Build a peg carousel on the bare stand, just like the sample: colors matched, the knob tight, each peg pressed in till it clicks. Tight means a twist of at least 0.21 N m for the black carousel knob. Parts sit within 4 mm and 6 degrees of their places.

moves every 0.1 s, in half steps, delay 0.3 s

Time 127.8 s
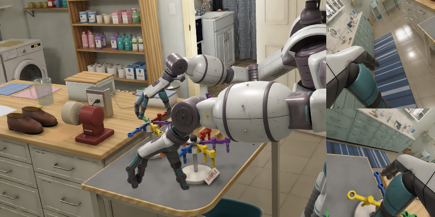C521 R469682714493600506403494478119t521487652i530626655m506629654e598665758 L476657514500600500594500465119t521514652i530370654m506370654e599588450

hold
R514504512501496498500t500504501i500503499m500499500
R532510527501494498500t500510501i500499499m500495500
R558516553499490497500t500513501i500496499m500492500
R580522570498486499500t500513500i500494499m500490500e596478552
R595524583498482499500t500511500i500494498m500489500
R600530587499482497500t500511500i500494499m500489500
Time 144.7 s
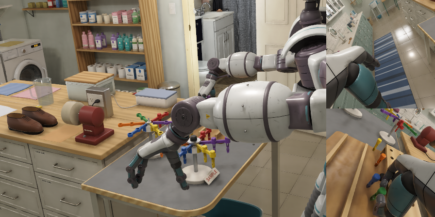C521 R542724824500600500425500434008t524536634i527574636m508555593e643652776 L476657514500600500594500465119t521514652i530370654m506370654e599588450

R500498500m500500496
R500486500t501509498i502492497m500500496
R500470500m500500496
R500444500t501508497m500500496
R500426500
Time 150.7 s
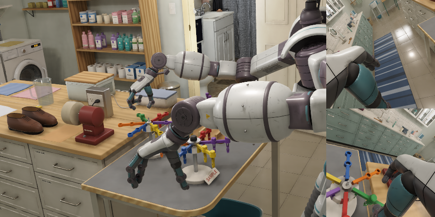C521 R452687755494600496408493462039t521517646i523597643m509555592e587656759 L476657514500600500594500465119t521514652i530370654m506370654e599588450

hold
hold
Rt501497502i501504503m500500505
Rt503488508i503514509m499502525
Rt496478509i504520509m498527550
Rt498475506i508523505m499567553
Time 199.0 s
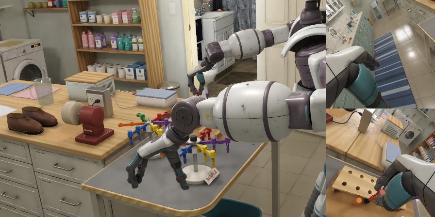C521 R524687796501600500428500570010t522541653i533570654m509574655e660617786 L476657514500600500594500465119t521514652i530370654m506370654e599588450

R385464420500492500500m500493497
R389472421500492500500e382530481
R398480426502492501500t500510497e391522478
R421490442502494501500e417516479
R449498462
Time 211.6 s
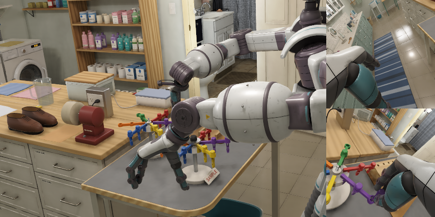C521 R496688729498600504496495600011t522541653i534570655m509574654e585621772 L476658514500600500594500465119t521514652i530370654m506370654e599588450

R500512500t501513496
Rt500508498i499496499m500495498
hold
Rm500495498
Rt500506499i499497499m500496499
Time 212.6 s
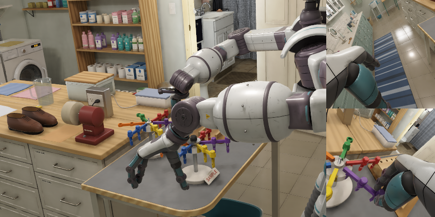C521 R496696729498600504496496600012t521540654i534569655m509574654e584620771 L476657514500600500594500465119t521514652i530370654m506370654e599588450

Rt500497501i500504500m500503500
Rt500493500i500510499m500508499
R500498500t500491500i499514500m500510500
R500486500t500490500i499514500m500511500
R502472501t500494500m500506500
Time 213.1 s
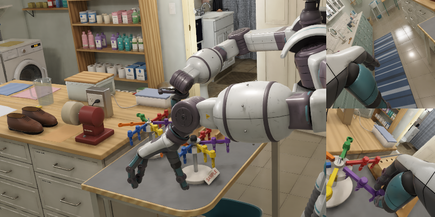C521 R496696729498600504496496600017t521537653i534573655m509577654e584621771 L476657514500600500594500465119t521514652i530370654m506370654e599588450

R504452508500498500500t500498500i500504500m500502500
R510442517500496500500
R526452543500494500500e550466530
R546476571498490499500e581470541
R564502598498486499500e613478552
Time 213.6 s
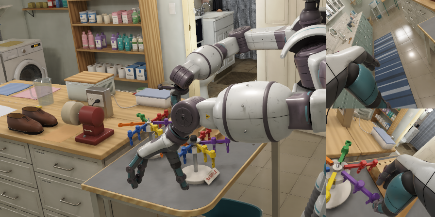C521 R497689730498600504495496600040t521527653i534588655m509588654e585619772 L476657514500600500594500465119t521514652i530370654m506370654e599588450

R573516612498484499500e631486550
R576524619498484499500e641488542
R576524619500482500500e643486533
R577526617500482500500e641486525
R578528615498482499500e638488515
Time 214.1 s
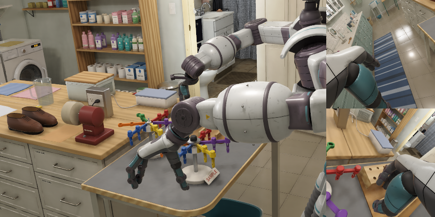C521 R510687751499600503484496599040t521528653i534588655m509588654e606612782 L476657514500600500594500465119t521514652i530370654m506370654e599588450

R574524617497482501500e632486506
R576524619499484502500
R579530618500484500500
R576526619500482500500
R574526617500482500500
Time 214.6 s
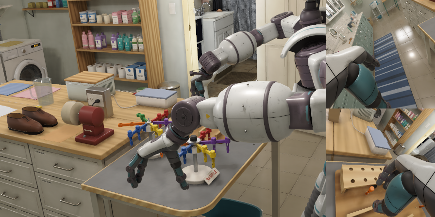C521 R529693781499600502469498595040t521528653i534588655m509588654e641609788 L476657514499600500594501465119t521514652i530370654m506370654e600588450

R576526619499484502500
R576526619499484502500
R575526620499482502500
R576526619499482502500
R576526619499484502500
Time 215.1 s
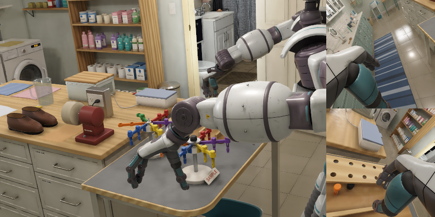C521 R549700811500600501455499589040t521528653i534588655m509588654e668606785 L476657514500600500594500465119t521514652i530370654m506370654e599588450

R576528619500484500500
R573530616500484500500
R568536608500484500500
R561540598499486502500
R545538572499490502500
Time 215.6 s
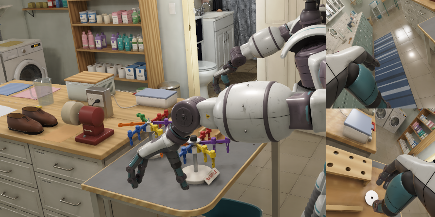C521 R569707841501600500441500581040t521528653i534588655m509588654e680603782 L476657514500600500594500465119t521514652i530370654m506370654e599588450

R529530547502494501500
R514516522
R505506506
hold
hold
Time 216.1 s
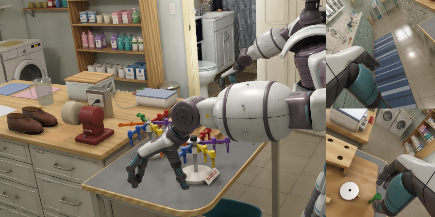C521 R580715860500600500434500575040t521528653i534588655m509588654e678605782 L476657515500600500594500465119t521514652i530370654m506370654e599588450

R500514500t500503500i500498500m500499500
R501526498t500506500i500495500m500496500
R501530498
R498522499t500505500i500495500m500496500
Rt500504500i500495500m500496500
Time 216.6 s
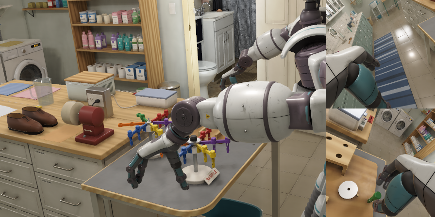C521 R581717860500600500434500575038t521529653i534587655m509588654e678605783 L476657514500600500594500465119t521514652i530370654m506370654e599588450

R501504498t500504500i500495500m500496500
Rt500504500i500495500m500496500
Rt500504500i500495500m500496500
Rt500504500i500495500m500496500
Rt500504500i500495500m500496500
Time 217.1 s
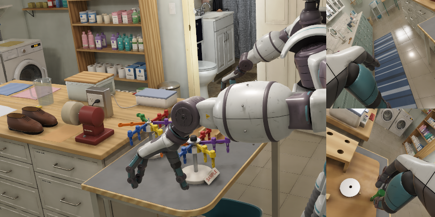C521 R581721860500600500434500575023t521537653i534579655m509581654e676606783 L476657514500600500594500465119t521514652i530370654m506370654e599588450

Rt500504500i500495500m500496500
Rt500499500i500494500m500501500
Rt500503499i500498499m500499499
R500498500t500509497i499498498m500497498
R498488499500498500500t501512496i499498498m500495498
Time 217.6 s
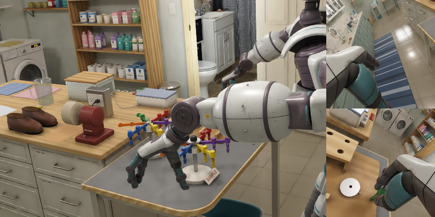C521 R581721860500600500434500575013t522541654i534572655m509576655e676606783 L476657514500600500594500465119t521514652i530370654m506370654e599588450

R492472497t501510497i499497499m500496499
R476454486500496500500i499496499
R454440468498492499500t501508498m500495498
R426436449498486499500
R405436437500482500500
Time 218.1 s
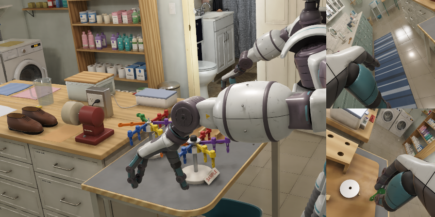C521 R580717860500600501433500574011t522543652i534572654m509577654e677606783 L476657514500600500594500465119t521514652i530370654m506370654e599588450

R394442429500480500500t501509497m499494498
R390448426500480500500
R389456425497478501500
R387464424497478501500
R386470423500478500500
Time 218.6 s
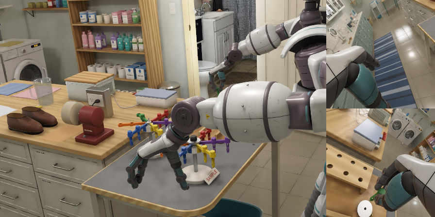C521 R559702845500600501424500564010t522543652i533571654m509576654e676605783 L476657514500600500594500465119t521514652i530370654m506370654e599588450

R384474422500478500500e428510513
R382474421499478502500
R382472421499478502500
R385476420500478500500
R384474422500478500500
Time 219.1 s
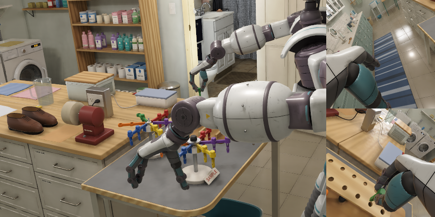C521 R530693825501600500413500549010t522543652i533571654m508576654e661608786 L476657514500600500594500465119t521514652i530370654m506370654e599588450

R386474423500480500500e405506500
R384474422499480502500e400504496
R384474422499478502500e398504493
R385478420500478500500e397508487
R385476420502478501500e393506482
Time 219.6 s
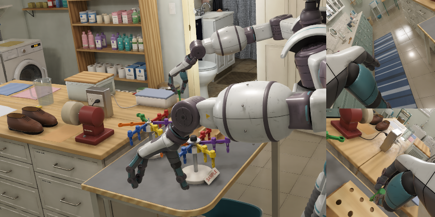C521 R500687805501600500405500531010t522543652i533571654m508576654e639611787 L476657514500600500594500465119t521514652i530370654m506370654e599588450

R384472422501478503500e392504476
R386476423499478502500t500509498e390504470
R387476421500480500500e387504463
R388478422500480500500t500510497i499495498e390502458
R397484428502480501500t500512497i499494498m500493497e397504455
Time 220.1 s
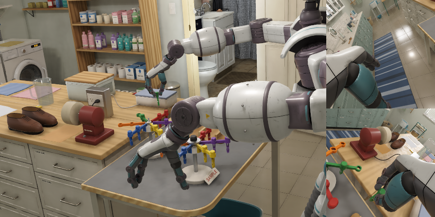C521 R471680785500600500401500512010t522543652i533571654m508576654e612612784 L476657514500600500594500465119t521514652i530370654m506370654e599588450

R421492445502486501500e421506462
R449494465501490503500e449504472
R476498486e476502486
hold
hold
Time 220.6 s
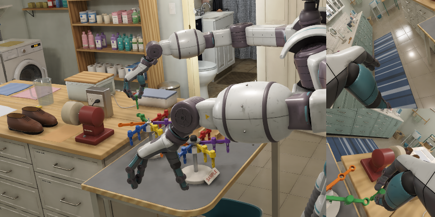C521 R446676768501600500400501497010t521543653i534571654m509576654e585613773 L475658514500600500594500465119t521514652i530370654m506370654e599588450

hold
hold
hold
R508508498
R516514499502500501500
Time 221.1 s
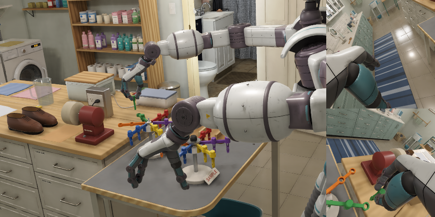C521 R444676767500600500400500495010t521543653i534571654m509576654e582613771 L476657514500600500594500465119t521514652i530370654m506370654e599588450

R520524502503500502500
R520530502503500502500
R513542502
R505550496502500501500
R499558497
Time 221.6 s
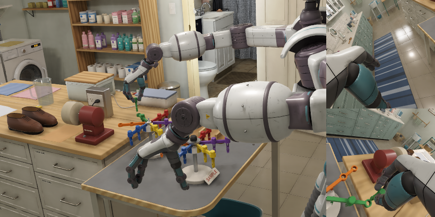C521 R447680767499600502400499495010t521543653i534571654m509576654e585614773 L476657514500600500594500465119t521514652i530370654m506370654e599588450

R499558497e496520495
R501546498
R501528498
R500510500
hold
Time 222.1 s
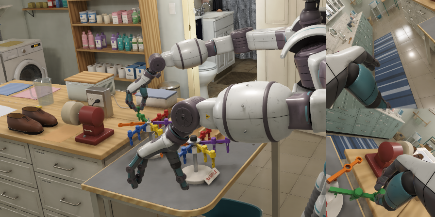C521 R448693767499600503400499495010t521543653i534571654m509576654e586620772 L476657514500600500594500465119t521514652i530370654m506370654e599588450

hold
hold
R500502500t500506498i500498499m500496498
Rt501500500i500501500m500499500
R500502500t500499500m500501500
hold
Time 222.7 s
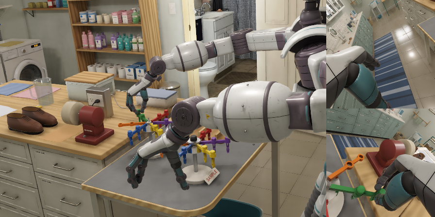C521 R448695767498600503400498495010t521543653i534570654m509576654e586621772 L476657514500600500594500465119t521514652i530370654m506370654e599588450

Rt500499500i500501500m500501500
Ri500501500m500501500
Rt500495500i500506500m500505500
R502498501t500491500i500513500m500510500
R502486501t500489500i500514500m500512500
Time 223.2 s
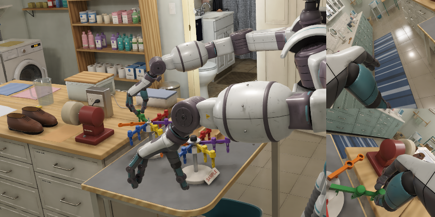C521 R448696767498600503400498495013t521541653i534572654m509577654e586621772 L476657514500600500594500465119t521514652i530370654m506370654e599588450

R502470501t500491500
R503448502m500503500
R514438505500502500500m500499500
R541448521500506500500e543470525
R571472537498510499500e571474535
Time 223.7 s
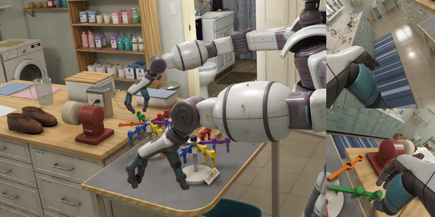C521 R448693767498600503400498495038t521530653i534587654m509590654e587620772 L476657514500600500594500465119t521514652i530370654m506370654e599588450

R602496554498512499500e598484541
R620516562498514499500e617494542
R631526567498518499500e625496538
R630526566498518499500e625494531
R628522565498518499500e622492524
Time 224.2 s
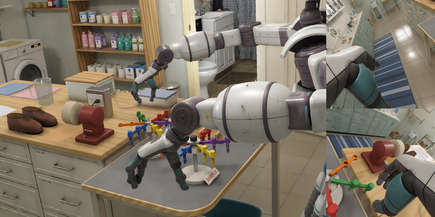C521 R461683773498600503400498501040t521528653i534588654m509589654e600614779 L476658514500600500594500465119t521514652i530370654m506370654e599588450

R628528565498516499500e618492516
R628526565498516499500e615488509
R629520567498516499500
R630526566498518499500
R630526566498518499500
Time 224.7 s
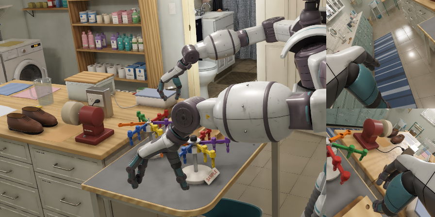C521 R494690790499600502401498517040t521528653i534588654m509589654e632613787 L476658514500600500594500465119t521514652i530370654m506370654e599588450

R628524565498516499500
R627524566499516497500
R627526566499518497500
R628526565498518499500
R630524566498518499500
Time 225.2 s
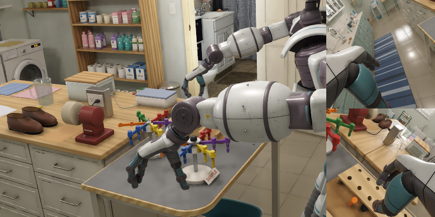C521 R527696807499600501405498531040t521528653i534588654m509589654e661608786 L476657514500600500594500465119t521514652i530370654m506370654e599588450

R630524566498516499500
R630524566498516499500
R628526565498518499500e564480474
R628526565499518497500
R625526565500518500500
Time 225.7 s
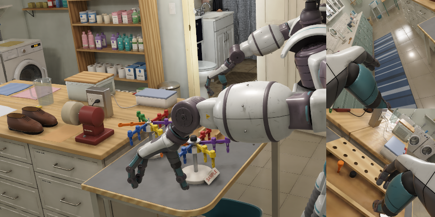C521 R560702824500600501411499545040t521528653i534588654m509589654e683601781 L476657514500600500594500465119t521514652i530370654m506370654e599588450

R619534561500516500500
R604540553501514498500
R576540538499510497500
R546534525
R521520512500502500500
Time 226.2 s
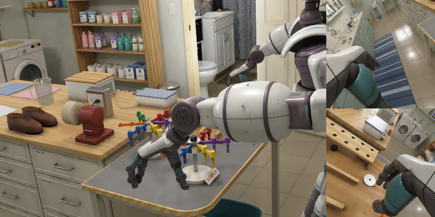C521 R592709840500600500419500558040t521528653i534588654m509589654e697596775 L476657514499600500594500465119t521514652i530370654m506370654e599588450

R507508505
hold
hold
R498512499t500502500m500499500
R498524499500502500500t500505500i500497500m500496500
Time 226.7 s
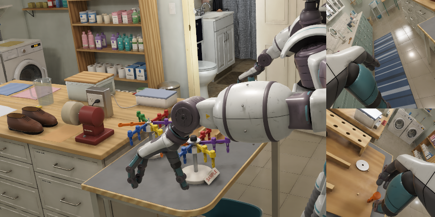C521 R604716846500600500422500562040t521528653i534588654m509589654e698595774 L476657514500600500594500465119t521514652i530370654m506370654e599588450

R498528499t500505500
R498522499t500505500i500496500m501496500
R500512500t500504500i500497500m501496500
Rt500504500i500497500m500496500
Rt500503500i500497500m500496500
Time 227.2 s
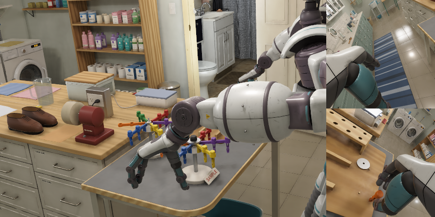C521 R603719845500600500422500563033t521532653i534586654m509586654e696596775 L476657514500600500594500465119t521514652i530370654m506370654e599588450

Rt500504500i500496500m500496500
Rt500504500m500496500
R500502500t500504500i500496500m500496500
Rt500504500i500496500m500496500
Rt500504500m500496500
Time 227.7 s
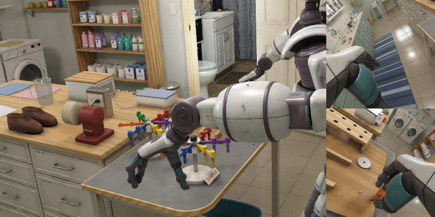C521 R603721845500600500422500563023t522537653i534581654m509580654e695597776 L476657514500600500594500465119t521514652i530370654m506370654e599588450

Rt499499500i500496500m500501500
R500498500i500496501m500501500
R500486500
R497472498i500495500e520496489
R481454489i500493499
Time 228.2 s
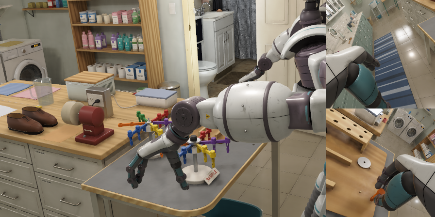C521 R603721845500600500422500563014t522541654i534575654m509576655e695597776 L476657514500600500594500465119t521514652i530370654m506370654e599588450

R459444474500504500500i500495500
R429442455501506498500t501507498i499498499m500498499
R406452439501508498500t502511497i499498498m500496498
R387458428500510500500t502514496i498495497m499493497
R382460425500510500500t501513497i499493498m499493498
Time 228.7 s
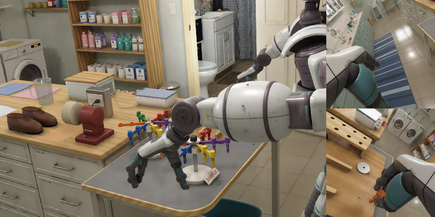C521 R600713843500600500423500563014t521538654i534569655m509577655e698595774 L476657514500600500594500465119t521514652i530370654m506370654e599588450

R380460424500510500500t501513497m499492498
R382462425500510500500i499493498
R382460425500510500500
R380460424498510499500i498495498
R380462424498510499500
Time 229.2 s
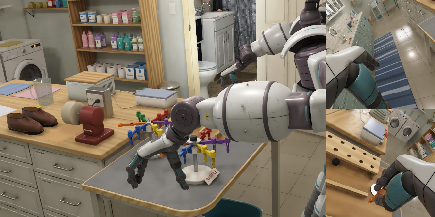C521 R573701826500600500428500570009t521542653i534567654m509576654e691598778 L476657514500600500594500465119t521514652i530370654m506370654e599588450

R380462424500510500500
R382462425500510500500e394520523
R383460423500510500500e386516521
R380458424501510498500e379514516
R381464422501510498500t500513496e371516510
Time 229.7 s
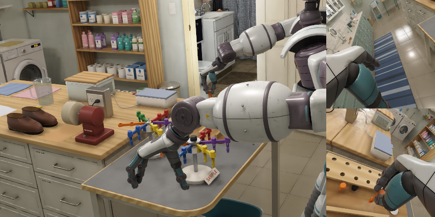C521 R542691806500600500435500576009t521542653i533567654m508576655e671605785 L476657514500600500594500465119t521514652i530370654m506370654e599588450

R378458423502510501500e367510502
R383464423501510498500
R383462423501510498500
R382462425500510500500
R380468424500510500500e361500469
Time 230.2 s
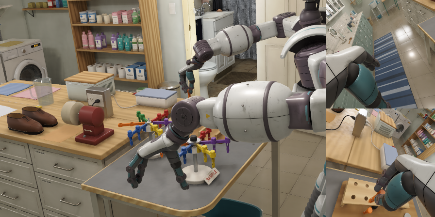C521 R512681787500600500443500582009t521542653i533567654m508576655e640609788 L476657514500600500594500465119t521514652i530370654m506370654e599588450

R378476423500510500500e359498461
R378484420502510501500e359500451
R379498421503510499500e361508440
R377498422502510501500e364506430
R378504423500510500500e369508421
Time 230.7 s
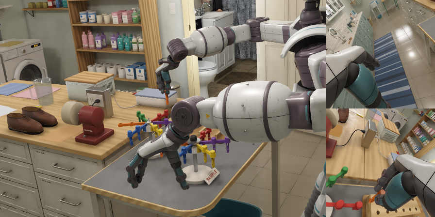C521 R481672768500600499450501587009t521542653i533567654m508576655e604610781 L476657514499600500594500465119t521514652i530370654m506370654e599588450

R384514425500510500500t500513496i499496498m500492496e377512417
R394520431502510501500e390514416
R420520447e420510430
R446514465503504502500e449508450
R476508486e477504477
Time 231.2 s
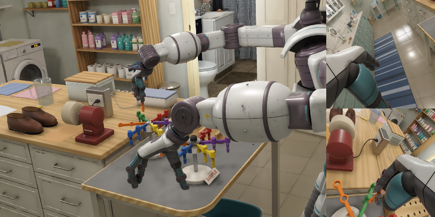C521 R451673748501600499459501591009t521542653i533567654m508576655e570612763 L476657514500600500594500465119t521514652i530370654m506370654e599588450

Rt499510497i500497499m500493497
Rt499509497i500498499
R501498503499500502500t499508498i500498500m500494498
R500504500500500500500
R498508492507500497500
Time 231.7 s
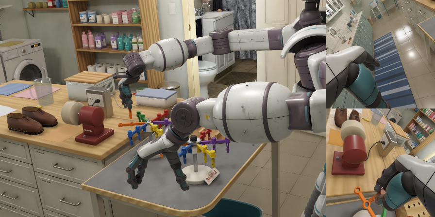C521 R438676739501600501462500593009t520542653i533567654m509576654e557614751 L476658514500600500594500465119t521514652i530370654m506370654e599588450

R496512485511500495500
R496522481513500495500t500509497m500493497
R497532483513500495500i499499499
R498540489
R501548496504500498500
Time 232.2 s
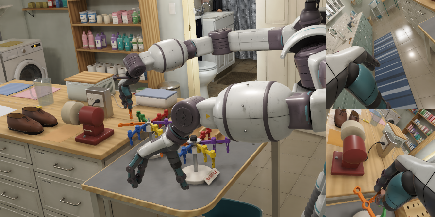C521 R438677739502600504462497593009t520542653i534567654m509576654e556614750 L476657514500600500594500465119t521514652i530370654m506370654e599588450

R503554499e498522492
R504556501e500522493
R502542501e501516496
R501528498
R501514498
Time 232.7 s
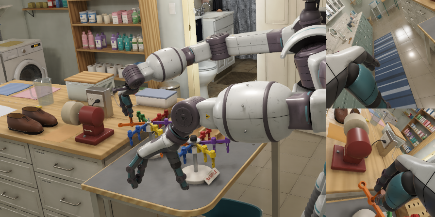C521 R438688736505599510462492592009t520542653i533567654m509576654e553619746 L476657514500600500594500465119t521514652i530370654m506370654e599588450

hold
hold
hold
hold
R499500502
hold
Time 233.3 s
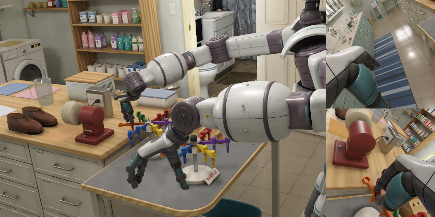C521 R438694736505599510462492592009t520542653i533567654m509576654e553621745 L476657514500600500594500465119t521514652i530370654m506370654e599588450

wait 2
Rt500504499i500499500m500496499
Rt500499500i500499500m500499500
R500502500i500501500m500501500
hold
Rt500500499i500502500m500501500
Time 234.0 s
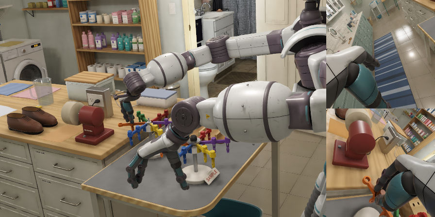C521 R438694737505599510462492592010t520542653i533568654m509576654e553621745 L476657514500600500594500465119t521514652i530370654m506370654e599588450

Rt500499500i500502500m500501500
Rt500495500i500506500m500505500
R500498500t501491500i501515500m500510499
R500490500t501489500i500517500m500511499
R500476500t501489500i500515500m500511500
